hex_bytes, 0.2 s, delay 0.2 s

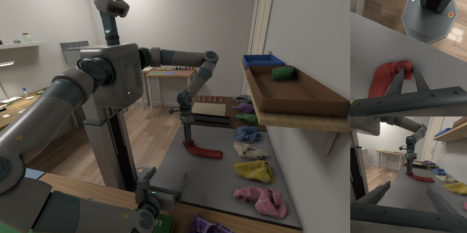R -53 523 500, 27 24 93, 96 1 -28, 125. L 47 599 835, 4 99 -15, -27 15 95, 33. Camera 1377, -2 46 89, 100 5 0

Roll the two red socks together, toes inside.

8008008008008008000528087EE7FF7E980D7FEDD8
